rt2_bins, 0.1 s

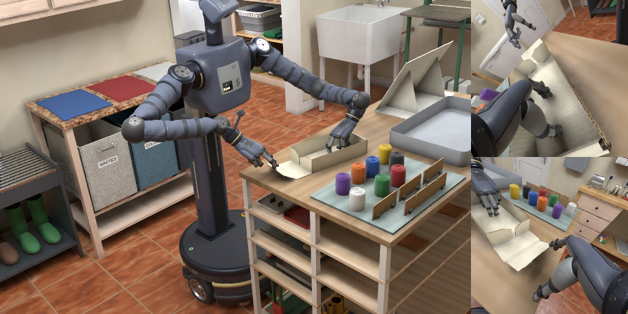R 421 -157 67, 0 38 -93, 99 14 5, 96, tips 15 -13 123, 24 106 124, 6 106 126, -10 40 66, -22 39 60. L 533 181 16, 1 -1 -100, 26 97 0, 64, tips 15 -5 124, 24 -82 124, 6 -88 124, -10 -40 65, -21 -39 59. Base. Camera 1624 -1374 973, -66 60 -45, 70 71 -9

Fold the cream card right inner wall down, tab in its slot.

0 130 127 122 132 129 121 8 128 137 130 128 122 129 128 123 128 128 128 128 128 128 128 128 128 128 128 128 128 90 128 128 128 128 128 128 128 128 128 128 128 128 128 128 128 128 128 128
